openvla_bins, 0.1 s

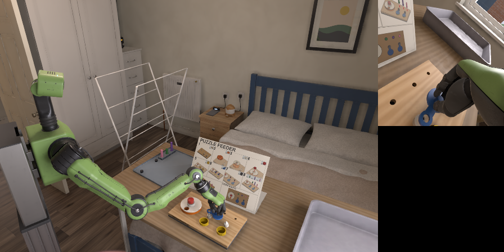R 129 406 1246, 1 90 43, 93 15 -33, 7, tips 15 36 124, 24 57 126, 6 59 126, -10 43 56. Base. Camera 995, -2 -90 -44

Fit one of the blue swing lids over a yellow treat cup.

128 128 128 127 128 124 0 128 128 128 128 128 128 128 128 128 128 128 128 128 128 128
